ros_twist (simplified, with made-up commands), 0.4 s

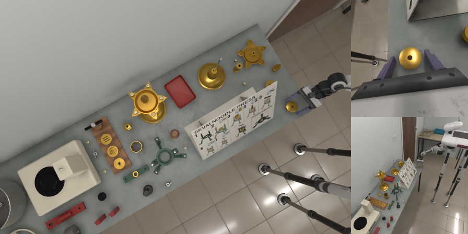R 532 79 802, -8 65 -76, 99 14 2, 76. Base. Camera 657 694 2056, 9 -5 -99, -48 -88 0

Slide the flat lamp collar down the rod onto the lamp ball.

twist: {linear: {x: 0.000, y: 0.001, z: -0.009}, angular: {x: 0.00, y: 0.00, z: 0.00}}
gripper: {position: 0.076}
cmd_vel: {linear: {x: 0.000, y: 0.000}, angular: {z: 0.000}}
